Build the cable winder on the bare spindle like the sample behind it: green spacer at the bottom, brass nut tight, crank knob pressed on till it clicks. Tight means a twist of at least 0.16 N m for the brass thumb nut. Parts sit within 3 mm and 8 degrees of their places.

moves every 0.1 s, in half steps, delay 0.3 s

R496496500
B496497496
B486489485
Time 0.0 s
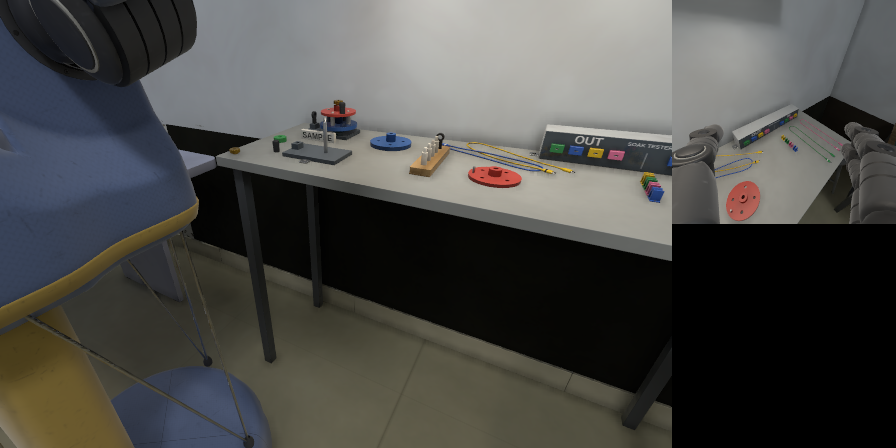C529 R586478408588540524528498404152t500408677i515590678m485590678e504397289

B474478471
B464471460
B460468456
B462469457
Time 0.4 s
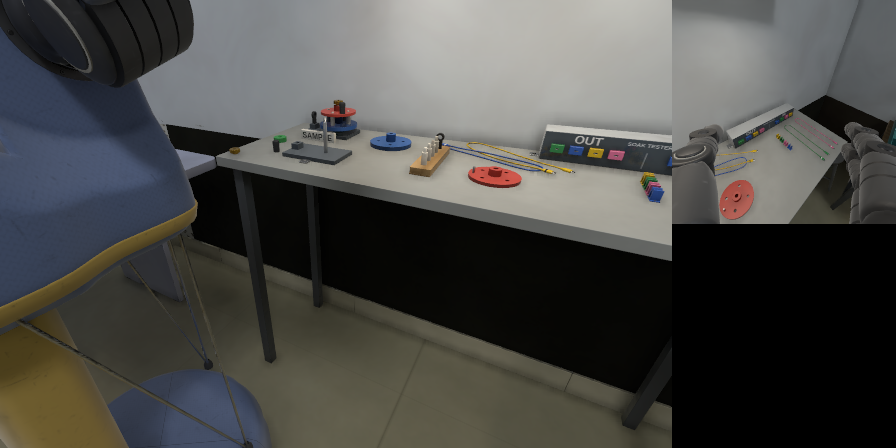C529 R587478393589541520523497403152t500408677i515590678m485590678e500398276

B469474465
B481484478
hold
hold
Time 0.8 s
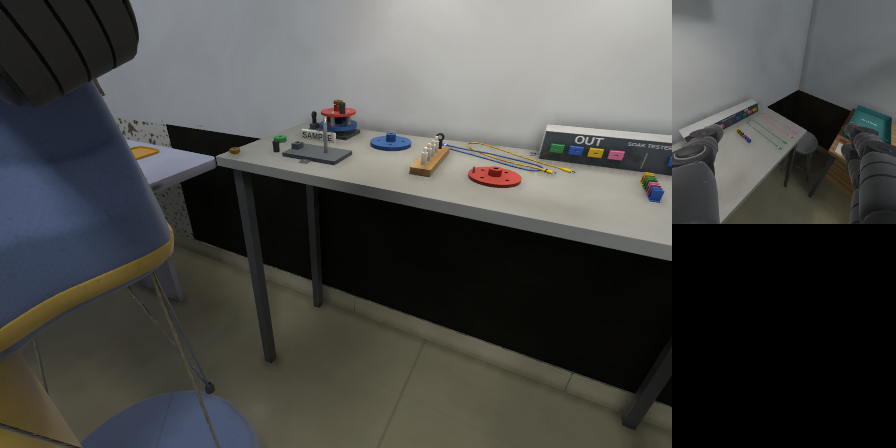C529 R587478346591540510512498401152t500408677i515590678m485590678e488397243

hold
hold
hold
hold
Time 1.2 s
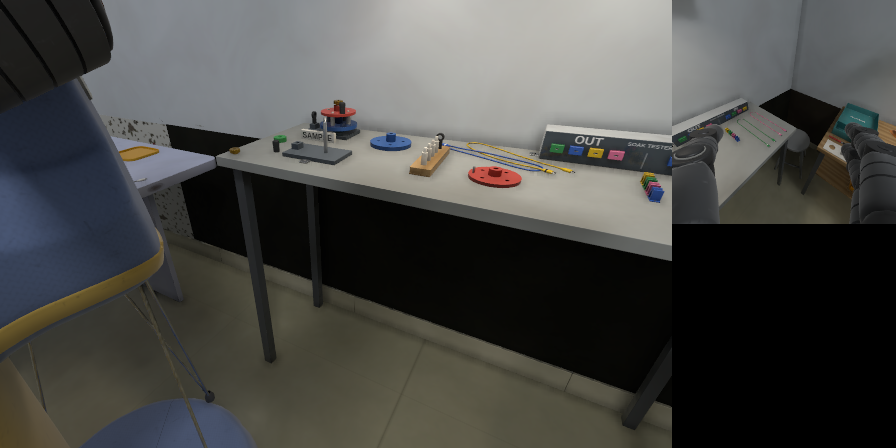C529 R587478343591540509511497401152t500408677i515590678m485590678e486397240

hold
hold
R497498503
hold
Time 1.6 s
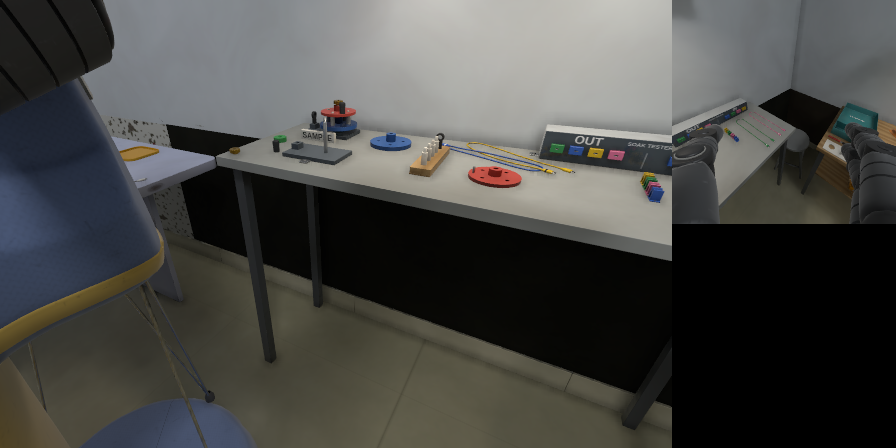C529 R587478342591540509510498401152t500408677i515590678m485590678e486398239

R493498501502500501500t500503500i500497500m500497500
R474504515512492512500t500512500i500488500m500488500e480528459
R453512534524484525500e472564421
R438514543532478533500t500510499i500489499m500489499e481600401
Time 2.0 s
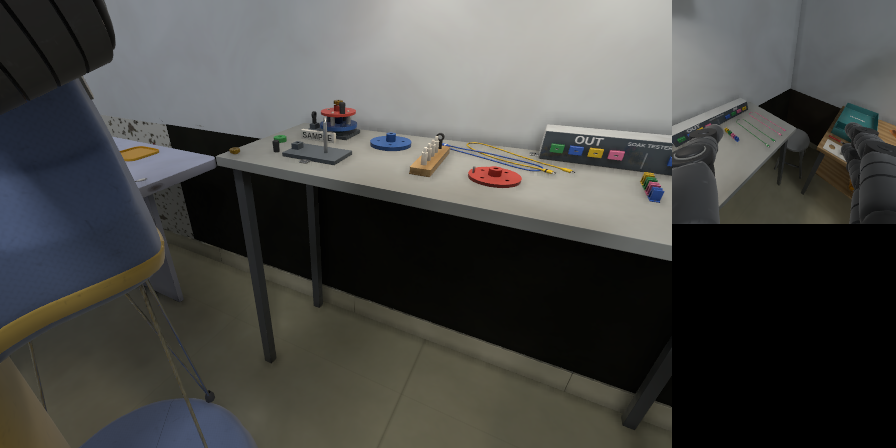C529 R587478342591541509510498401152t500409677i515590678m485590678e486397239

R437518547533476535500t500508499i500490499m500490499
R435520551535476536500t500507500i500489500m500489500
R434522553536474539500t500506500i500488500m500488500
R434522554536474539500t500506500i500487500m500487500
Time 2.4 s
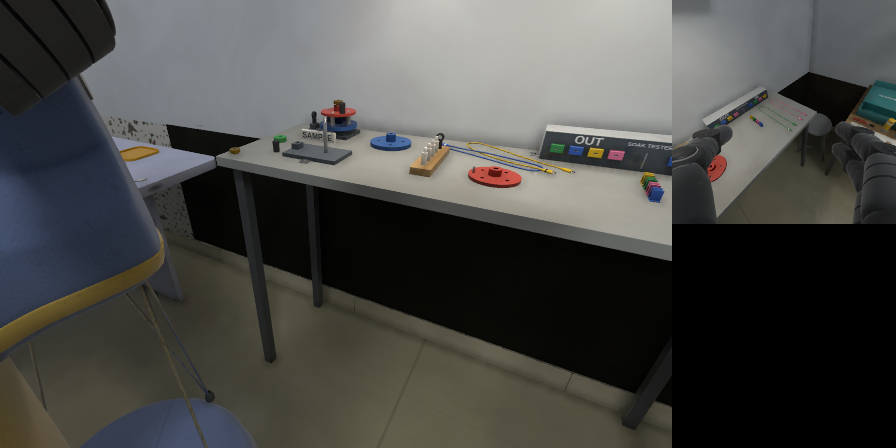C529 R576482351579554529521521404129t500423677i515574678m485574678e482412224

R434522555536474539500t500507500i500488500m500488500
R434522554536474539500t500508500i500488500m500488500e508612449
R434524554538474540500t500508500i500488500m500488500e503604456
R434524553538474540500t500509500i500488500m500488500
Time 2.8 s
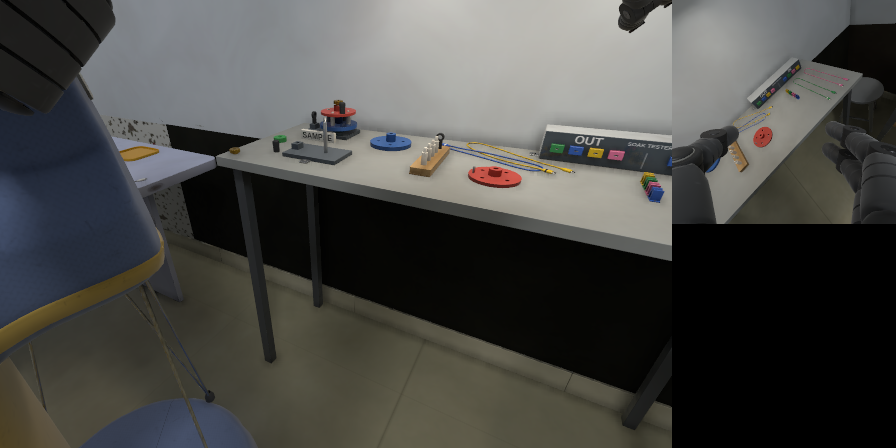C529 R563488362556561556527550418106t500431677i515560678m485560678e484435210

R434524553536474537500t500509500i500488500m500488500
R436524553536474537500t500510500i500495500m500495500
R436526553536476539500t500510500i500495500m500495500
R436526553536476539500t500510500
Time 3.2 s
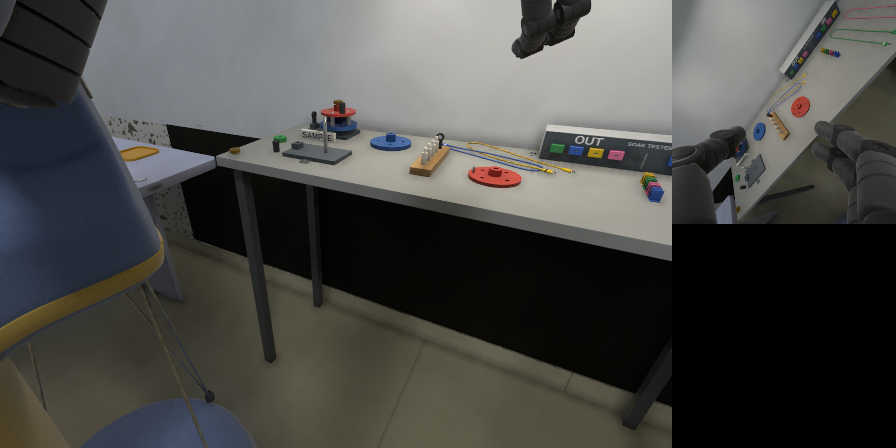C529 R549494373528555579523576439082t500441677i515546678m485546678e486454204

R434526553538474538500t500506500i500499500m500499500
R434526554538474538500t500511499i500490499m500490499
R435528555536476539500t500503500i500499500m500499500
R439526561527474539500t500505500i500496500m500496500
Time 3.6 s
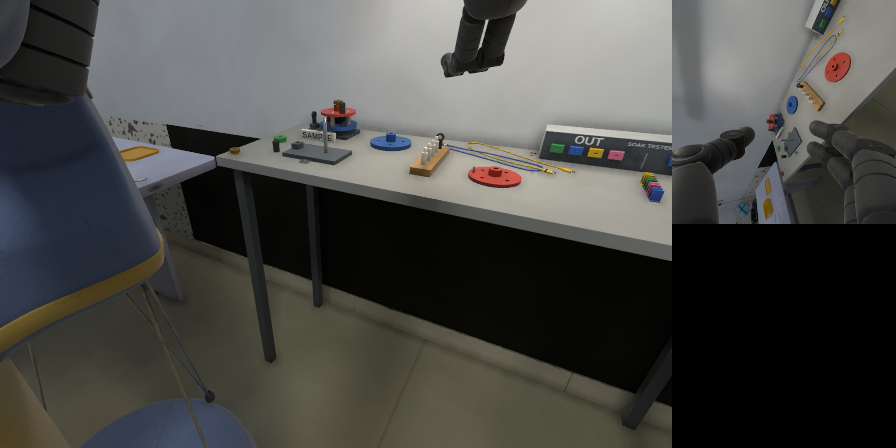C529 R537498383503540592511591460068t500451677i515542678m485542678e490463202

R443522569516472539500t500501500i500503500m500503500
R450518579502470538500t500501500
R453514585491470537500
R457510586485470535500
